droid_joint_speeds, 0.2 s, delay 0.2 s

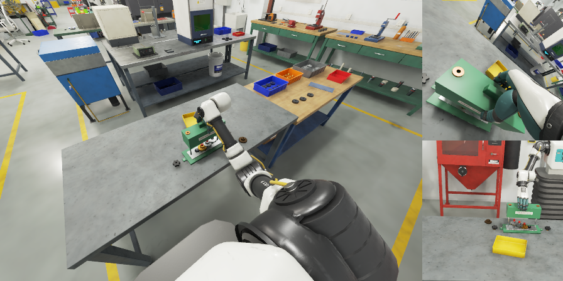R joints 27 23 97 23 -86 2, 552 -357 184, 0 0 -100, 100 2 0, 70, tips 16 3 125, 21 88 126, 4 89 125, -12 89 122, -27 89 109. Torso joints 457. Base. Head -36 47. Camera 58 -52 708, 55 -39 -74, -58 -81 0

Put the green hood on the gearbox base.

[-0.07, -0.02, -0.11, 0.01, 0.17, -0.08, 0.42, -0.006, 0.000, 0.000, 0.000, 0.000, 0.000, 0.000, 0.000, 0.000, 0.000, 0.000, 0.000, 0.004, -0.010, 0.004, 0.000, 0.000, 0.000, 0.00, 0.00, 0.00]
